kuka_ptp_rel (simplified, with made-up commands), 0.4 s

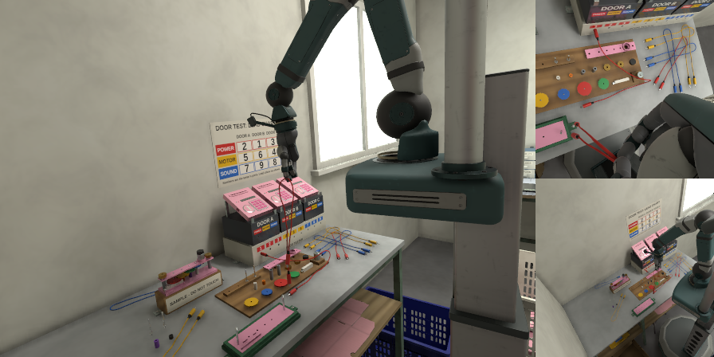R joints -7 3 138 45 77, 342 72 378, -29 55 -78, 20 -76 -62, 0, tips 18 39 106, 19 51 108, 7 44 65. Torso joints 824. Camera -76 733 527, 58 -79 -18, -81 -57 -10

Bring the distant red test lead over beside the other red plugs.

PTP_REL {A1 5.32, A2 9.84, A3 0.44, A4 -4.81, A5 0.14}
